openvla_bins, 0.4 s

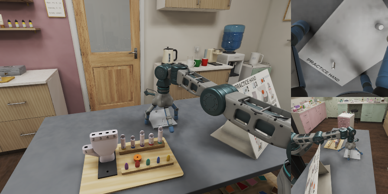R 88 120 817, 0 91 41, 96 -11 25, 150, tips 0 -85 157, 124 0 138, 0 84 158, -124 0 138. Base. Camera 1322, 0 -91 -41

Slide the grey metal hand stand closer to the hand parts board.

128 129 128 128 128 128 205 128 138 127 128 128 128 128 119 128 128 128 128 128 128 128
